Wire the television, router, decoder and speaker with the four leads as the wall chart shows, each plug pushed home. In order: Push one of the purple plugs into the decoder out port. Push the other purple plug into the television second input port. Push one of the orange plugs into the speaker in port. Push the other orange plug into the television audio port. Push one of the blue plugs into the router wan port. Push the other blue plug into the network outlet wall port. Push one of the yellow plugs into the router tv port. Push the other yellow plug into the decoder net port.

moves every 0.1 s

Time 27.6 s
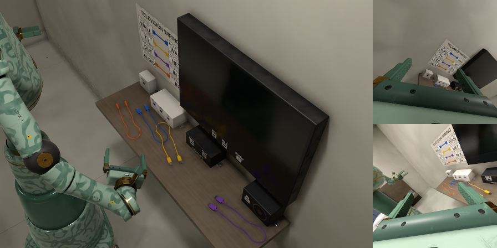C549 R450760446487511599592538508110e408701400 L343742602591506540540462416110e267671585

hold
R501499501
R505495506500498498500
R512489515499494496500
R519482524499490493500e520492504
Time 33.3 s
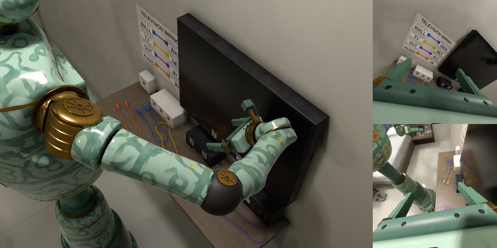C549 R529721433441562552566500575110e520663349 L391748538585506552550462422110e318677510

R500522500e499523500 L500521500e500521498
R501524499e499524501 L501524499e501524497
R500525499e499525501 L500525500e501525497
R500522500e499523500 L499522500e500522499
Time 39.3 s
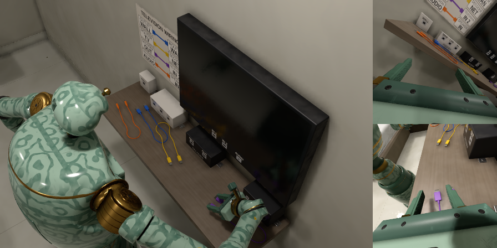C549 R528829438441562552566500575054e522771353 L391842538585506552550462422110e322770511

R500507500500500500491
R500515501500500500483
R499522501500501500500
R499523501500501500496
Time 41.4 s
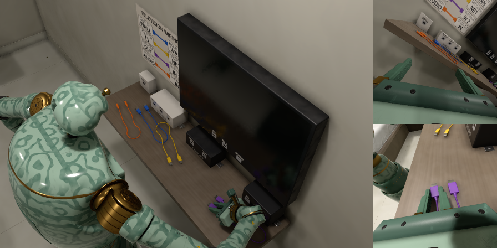C549 R528840439441561552566500575019e521776357 L392842537585506552550462422110e322770511

R500490501500502500500
R499479503501505501500
R496469509503509503500
R492466517505513505500
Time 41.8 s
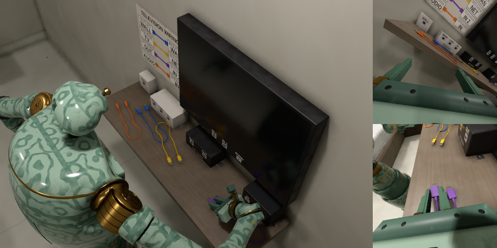C549 R527831441445559559573500568018e521773353 L392842537585506552550462422110e322770511

R489472526507516506500
R486483532508518505500
R485491534508518505500
R486493533508518505500
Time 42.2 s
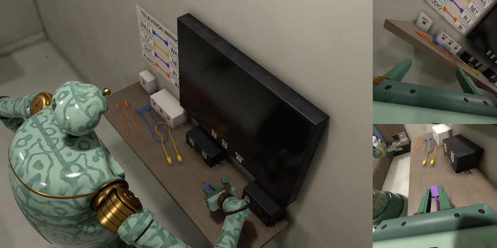C549 R521825454457548576587500549018e517776349 L392842537585506552550462422110e322770511

R487495531509518504500
R488497528509518503500
R490497526509519503500
R491497525508518502500
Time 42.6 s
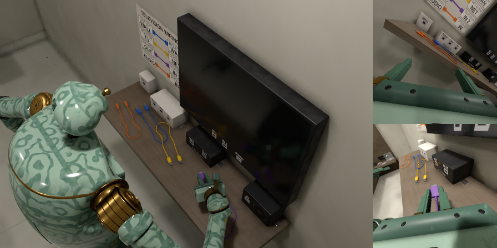C549 R517823465477537590597500524018e512783348 L392842537585506552550462422110e322770511

R492498522507517501500
R494500518506516501500
R493496516507512501500e512493510
R494495512506509501500e520484513
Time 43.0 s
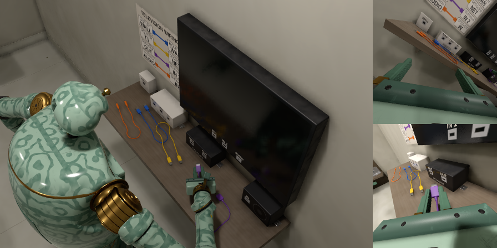C549 R514822473495527596600500505018e513784351 L392842537585506552550462422110e322770511

R498499508503509500500e518484513
R500502505501509499500e511492511
R498501506502508499500e505499510
R498500508503509500500
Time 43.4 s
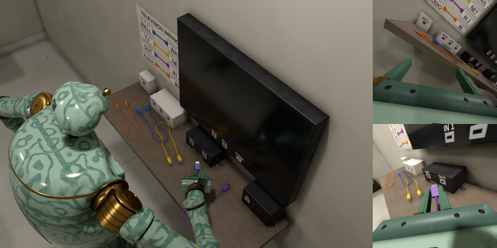C549 R513822476507524597600499493018e518780356 L392842537585506552550462422110e322770511

R497499513503513500500
R496500515503518500500
R495501515502520500500
R496502513500520500500
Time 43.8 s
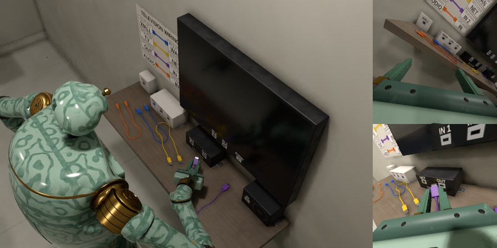C549 R512822482530521593595500469018e515787364 L392842537585506552550462422110e322770511

R496504512497520501500
R497505510495519502500
R498506508493518504500
R499507507492517506500
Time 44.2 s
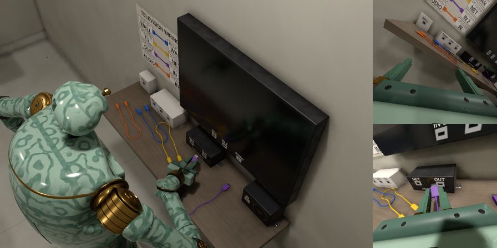C549 R510825486552530580584500445018e507797373 L392842537585506552550462422110e322770511

R500509506490516507500
R501508505489515508500
R502507504489514509500
R503506503490513510500
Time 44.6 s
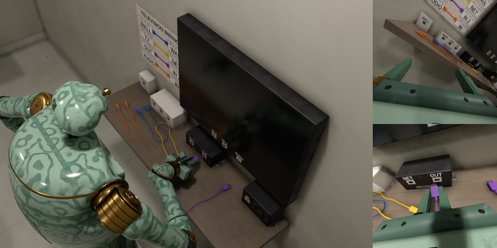C549 R511828488562548562570500429018e499803384 L392842537585506552550462422110e322770511

R503505502491512510500
R504504502492510509500
R504503502494506507500
R503502502497503505500
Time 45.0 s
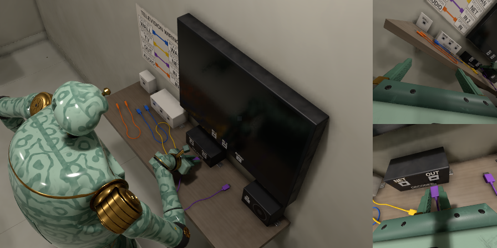C549 R512830489563561549562500421019e493805391 L392842538585506552550462422110e322770511

R502501501499502502500
hold
R500500500
hold
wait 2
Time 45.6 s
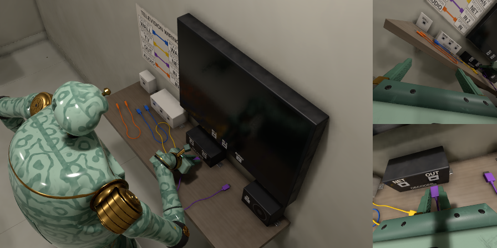C549 R513830489563562548561500420019e493806393 L392842537585506552550462422110e322770511

hold
hold
hold
R501499499
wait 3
R504499502
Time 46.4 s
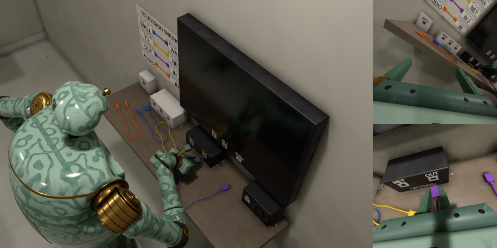C549 R513830489563562548561500420019e493805392 L392842537585506552550462422110e322770511

R507500504500501500500
R508500505
R507500505
R506500504
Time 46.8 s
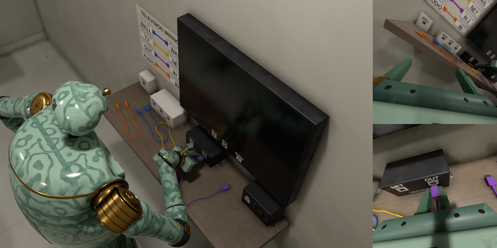C549 R516831491563562547560500420019e494804394 L392842537585506552550462422110e322770511

R505500503
R505499504
R506499504
R506499504
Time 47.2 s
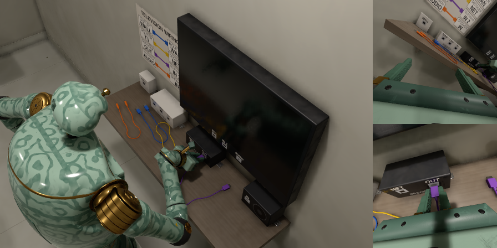C549 R517831492563562547560500420019e495804395 L391842537585506552550462422110e322770511

hold
hold
hold
R507500504
R509500505
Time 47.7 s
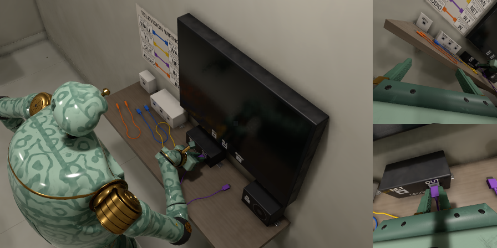C549 R517831492562563547560500420019e495804396 L391842537585506552550462422110e322770511

R511500506
R513500508
hold
hold
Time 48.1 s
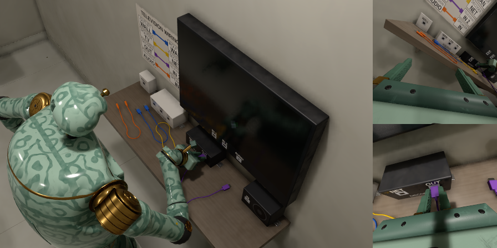C549 R518831493562563547560500420018e496803397 L391842537585506552550462422110e322770511

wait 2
R507499503
R505499501
R503499500
R501499499
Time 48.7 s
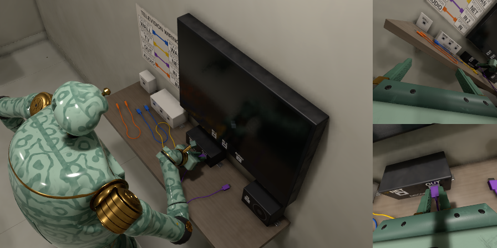C549 R518831493562562547560500420018e496803396 L392842538585506552550462422110e322770511

hold
R501499499
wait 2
R501499499500500499517
hold
